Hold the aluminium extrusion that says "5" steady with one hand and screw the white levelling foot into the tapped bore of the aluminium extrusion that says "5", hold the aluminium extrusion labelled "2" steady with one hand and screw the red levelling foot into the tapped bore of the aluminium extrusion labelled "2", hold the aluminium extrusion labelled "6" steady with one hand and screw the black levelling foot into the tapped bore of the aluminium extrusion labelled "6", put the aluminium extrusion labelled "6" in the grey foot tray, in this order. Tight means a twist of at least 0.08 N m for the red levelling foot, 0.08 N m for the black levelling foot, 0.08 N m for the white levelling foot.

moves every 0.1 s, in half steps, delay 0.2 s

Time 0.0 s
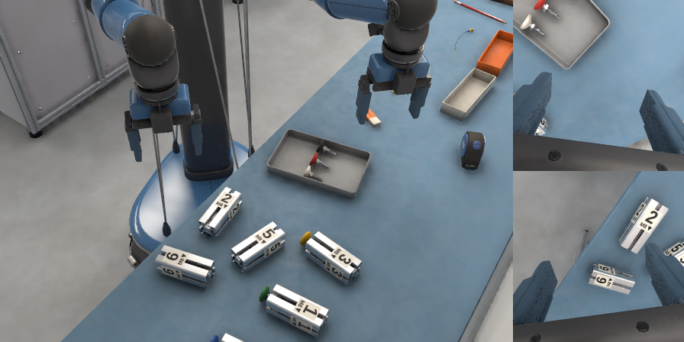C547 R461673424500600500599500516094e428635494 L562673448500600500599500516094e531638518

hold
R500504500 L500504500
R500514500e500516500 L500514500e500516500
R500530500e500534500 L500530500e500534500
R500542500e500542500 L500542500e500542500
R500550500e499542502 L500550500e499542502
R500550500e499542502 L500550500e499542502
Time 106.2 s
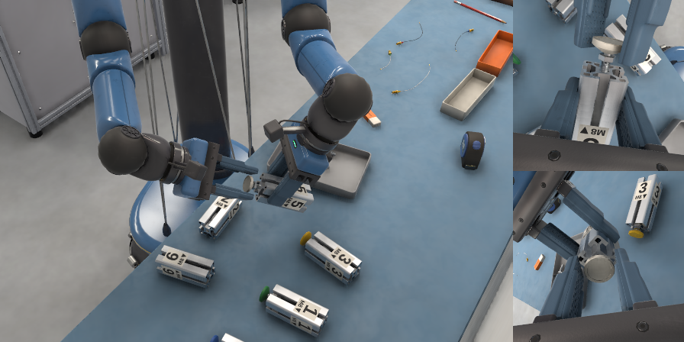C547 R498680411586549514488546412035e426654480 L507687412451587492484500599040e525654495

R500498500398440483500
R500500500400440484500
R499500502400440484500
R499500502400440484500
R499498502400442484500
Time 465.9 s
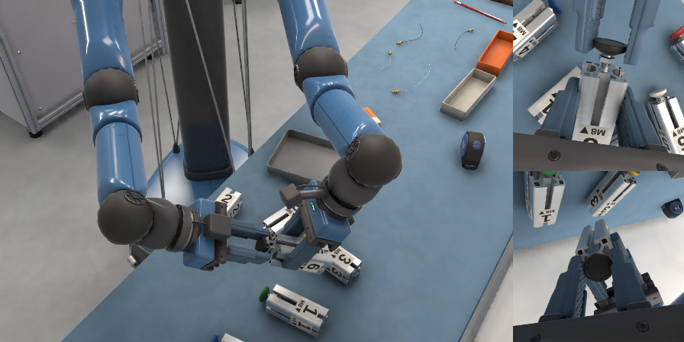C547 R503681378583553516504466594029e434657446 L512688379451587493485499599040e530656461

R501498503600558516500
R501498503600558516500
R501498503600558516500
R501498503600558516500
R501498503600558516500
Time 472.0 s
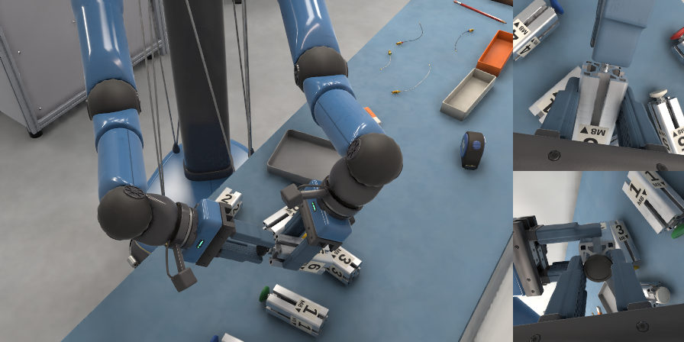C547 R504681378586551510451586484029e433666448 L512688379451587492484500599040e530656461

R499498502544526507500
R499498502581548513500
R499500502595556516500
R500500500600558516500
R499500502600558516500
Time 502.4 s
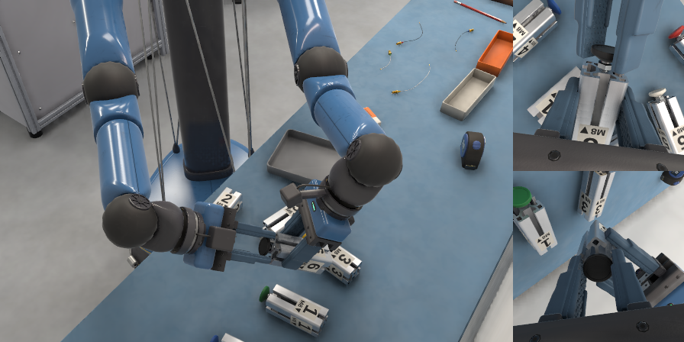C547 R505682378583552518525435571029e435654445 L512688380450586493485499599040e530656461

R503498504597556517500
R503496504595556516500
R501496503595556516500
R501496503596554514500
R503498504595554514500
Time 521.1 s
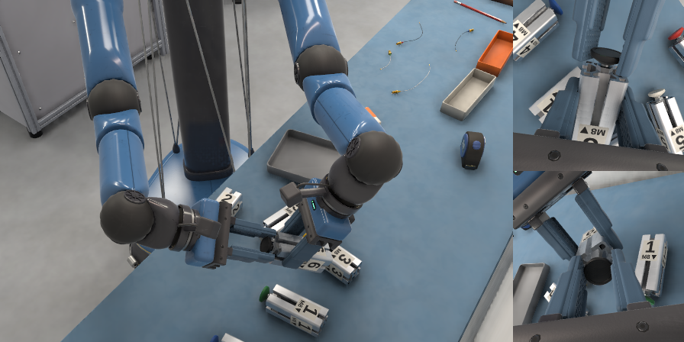C547 R506680378589545510492536407029e433666449 L512687379451587493484499599040e530655461

R499452502e501456498 L501450498e501454498
R501446503e501454498 L501442498e501450498
R500444504e501454498 L502442501e501450498
R500450504e500454500 L502446501e501454498
R501456503e500456500 L501452498e500456500
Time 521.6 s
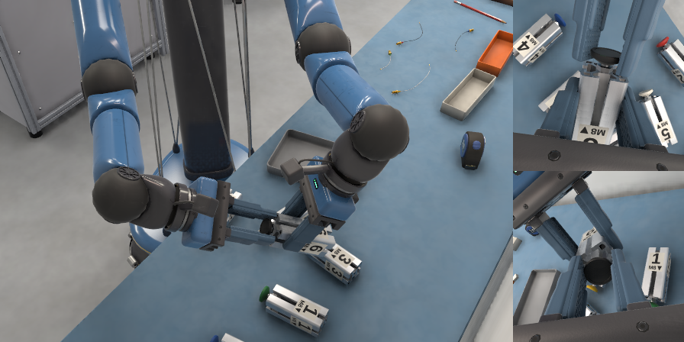C547 R506669378589545510492536407029e433655449 L512675379451587493484499599040e530644460

R499454502e500454500 L501452498e501454498
R499454502e500456500 L501450498e501454498
R499456502e500456500 L501452498e500456500
R500456504e500456500 L500454500e500456500
R500456504e500458500 L500452500e502456501
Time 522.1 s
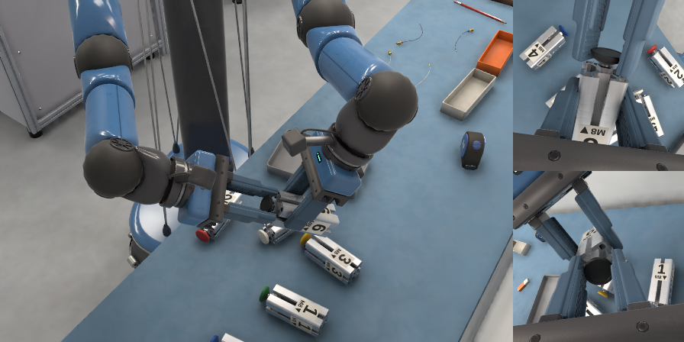C547 R506655378589545510492536407029e433642448 L512662379451587493484499599040e530631460

R501456503e500456500 L502452501e502456501
R501458503e500456500 L503454499e502456501
R499456502e500456500 L501452498e501454498
R499454502e500456500 L501450498e501454498
R498456504e500458500 L500452500e500456500
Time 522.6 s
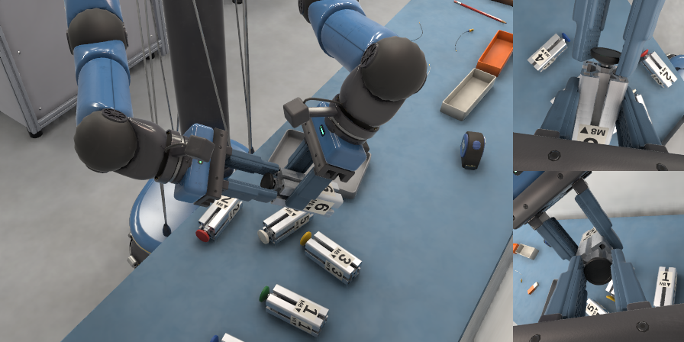C547 R506643378589545510492536407029e434630448 L512649380451587493484499599040e530619460

R498456504e500458500 L500452500e500456500
R498456504e500456500 L500452500e500454500
R501456503e500456500 L501452498e503454499
R501458503e500456500 L503454499e502456501
R501462503e500458500 L503458499e502458501
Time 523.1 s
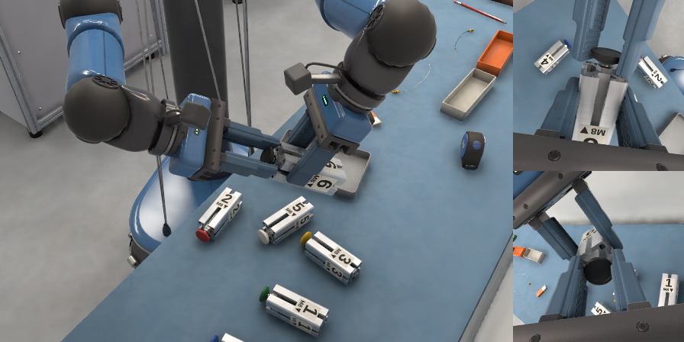C547 R506629378589545510492536407029e433617449 L512636379451587493484499599040e530606460

R498472504e500464500 L500468500e502466501
R498482504 L500478500
R499492502
hold
hold
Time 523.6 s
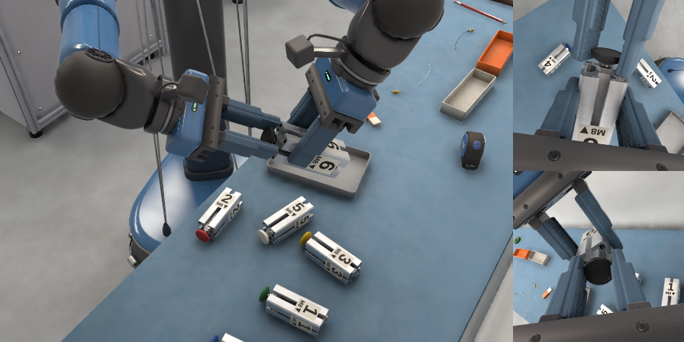C547 R506622378589545510492536407029e433607449 L512628380451587492484500599040e530597461

R499498502
hold
R500498504502500501515
hold
hold
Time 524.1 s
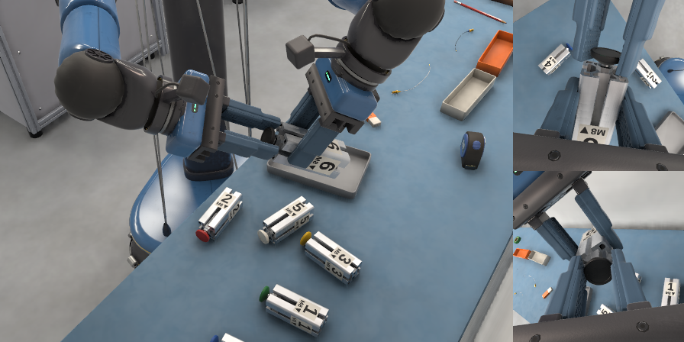C547 R506622378589545510492536407029e433607449 L512628379451587493484499599040e530597461

hold
hold
R488494501489494499500
R471490503472486497500
R459498510451476495500 L503502508501504494500
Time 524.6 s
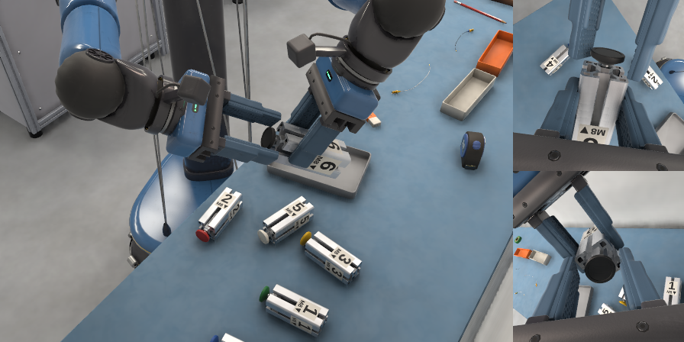C547 R506622378588546511493536407044e434607449 L512628379451587491483500599040e530598461

R455512521432464491500 L504510518503506486500
R458524528421458490500 L511528526498508478500
R465532532417456490500 L519546533486514475500
R471538534416454492500 L524558535479516475500
R474542536419454491500 L527562539478516477500
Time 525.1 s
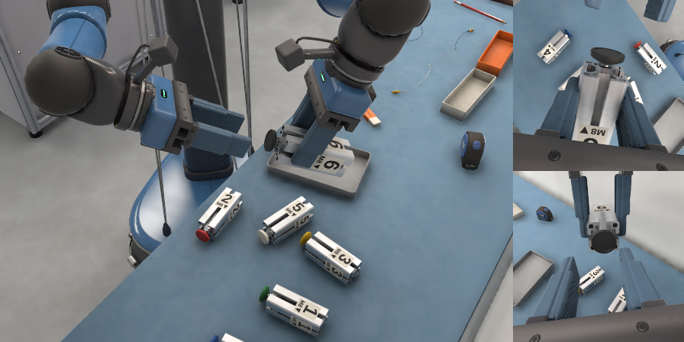C547 R495625383588546510522478405044e428617452 L514633383462592492489504599040e528603462

R479544536419454491500 L526562545480516478500
R480546537417454490500 L525562551482514479500
R480546537419454491500 L521562559485514481500
R482548538420454489500 L521564568490514481500
R484548539420454489500 L521566576493514483500
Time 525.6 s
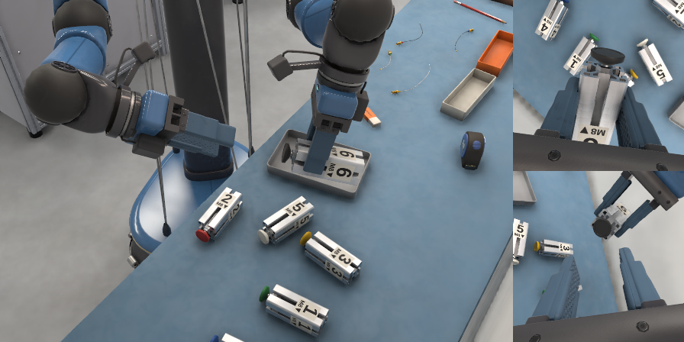C547 R488637392587548511548420465044e424632460 L521650395479595478507524597040e526631476

R484550539420454489500 L522568584498514483500
R485550537420454489500 L521572590501514485500
R487552538421454490500 L520576596503514486500
R486552540421454490500 L518580604509514487500
R488552541420454489500 L516582612514514487500
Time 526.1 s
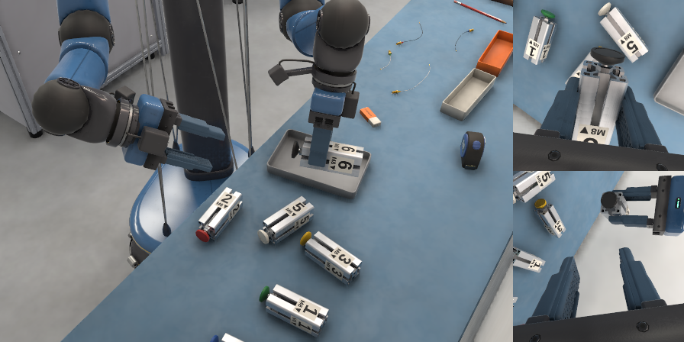C547 R484651403587548512536422551044e421643471 L527670418491597475524526594040e524652498

R489550537424456490500 L510586623517514489500
R489548535429458490500 L506590634521512491500
R490542531438464492500 L505584616523510494500
R493534526451470495500 L505574582522508498500
R496524516466480496500 L504558545516506499500
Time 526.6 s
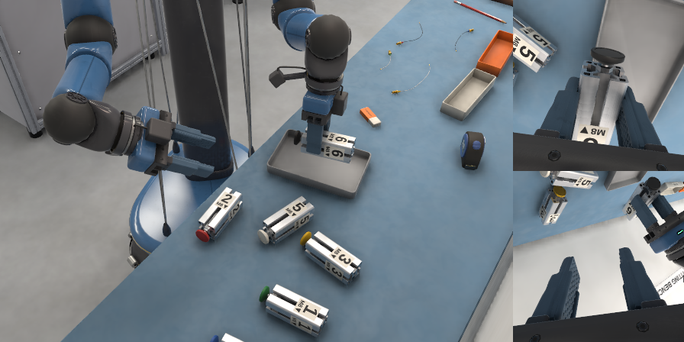C547 R481666413586549513499476597044e419652482 L530694451499600491538509592040e521665528

R498514508481488497500 L501544519
R498506504492494498500 L500524504
hold
L500498500
hold
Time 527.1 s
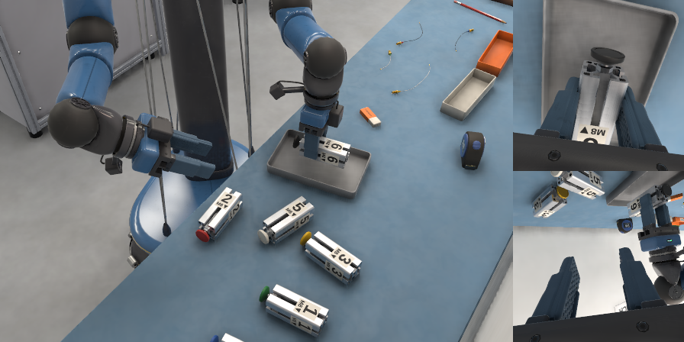C547 R480670416586550514485499599044e418655486 L531707460499600500541500591040e520666537

hold
L500506500
L500516500499500497500
R500500500 L500524500
L500528500
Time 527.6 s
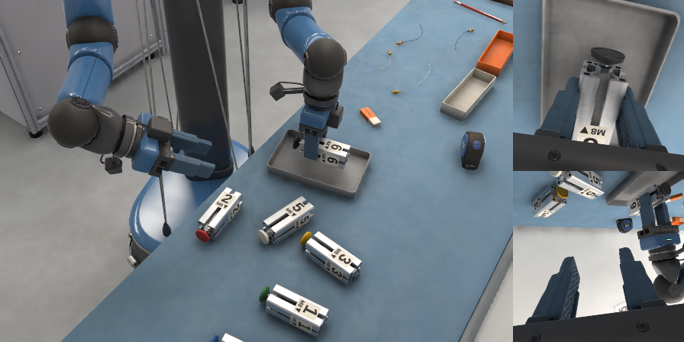C547 R480670416586550514485499599044e418655486 L531708460500600500541500591040e520666537

R500500500498500499500 L500524500
L499516502
L499508502
R499498502
hold
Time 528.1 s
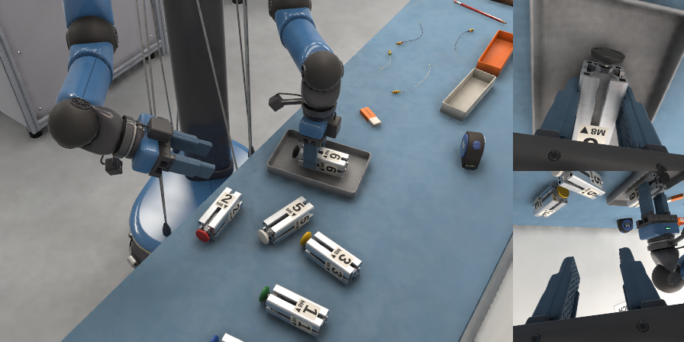C547 R480670416586550513485500599044e418655486 L531714460500600500541500591040e519667538

hold
L500502500500500500516
hold
hold
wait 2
L500484500
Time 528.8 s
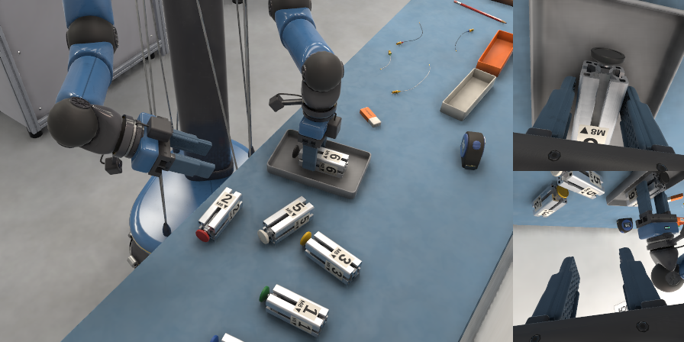C547 R480670416586550513485500599044e418655486 L531714460500600500541500591048e519667538

L500462500
L501438494496500498500
L502416483492500498500
L506406497483500498500
L510410523473500495500
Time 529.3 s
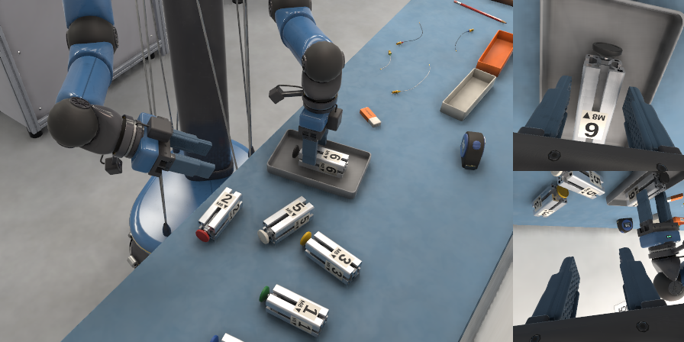C547 R480670416586550513485500599044e418655486 L531709460501600499541500591056e519666537

L517428541474500493500
L522446543480500494500
L523464534487500495500
L517478523493500496500
L510490512
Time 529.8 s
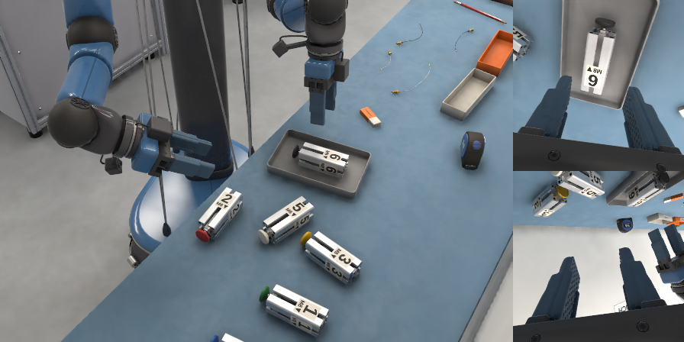C547 R480670416586549513485500599044e418655486 L535685465505597478541518589056e518667546

L504496505
hold
hold
hold
hold
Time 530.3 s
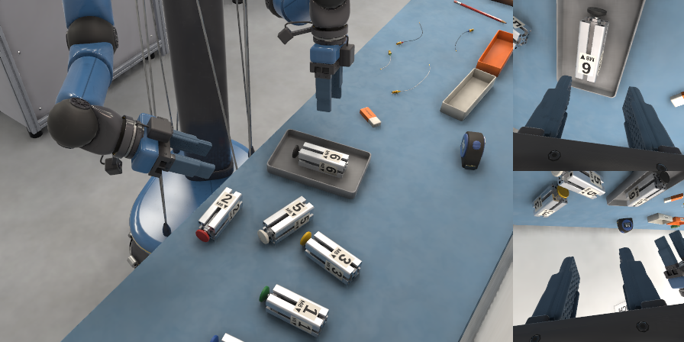C547 R480670416586550513485500599044e418655486 L537682468507597475542520589056e518667549

R500500500
hold
L499500502
hold
hold
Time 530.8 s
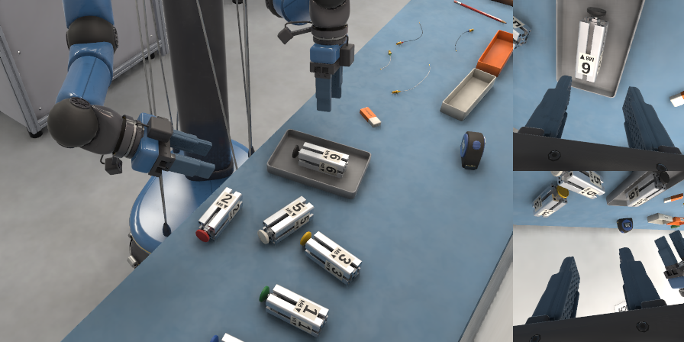C547 R480670416586550513485500599044e418655486 L537682468507597475542520589056e518667549

hold
hold
hold
hold
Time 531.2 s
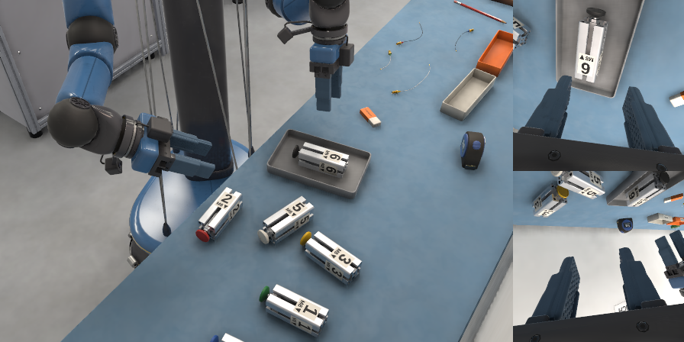C547 R480670416586550513485500599044e418655486 L537682468507597475542520589056e518667549

hold
hold
hold
hold
L500500500
done
